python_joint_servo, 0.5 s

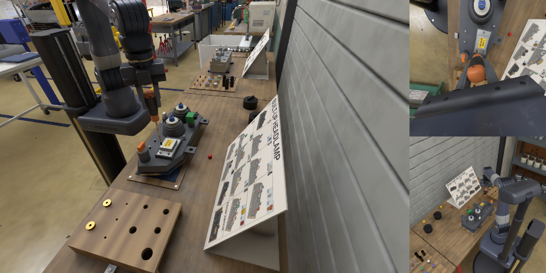R joints 38 16 88 1 76 -155, 368 -240 1139, 1 1 -100, 90 44 1, 32. Torso joints 561. Base. Camera 649 -701 1417, -20 76 -63, 97 23 -3
arm.servo_j([0.669, 0.278, 1.543, 0.011, 1.318, -2.701])
arm.gripper.move(0.032)
torso.move(0.561)
base.move(0.000, 0.000, 0.000)

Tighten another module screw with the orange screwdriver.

arm.servo_j([0.696, 0.303, 1.550, 0.004, 1.284, -2.922])
arm.gripper.move(0.000)
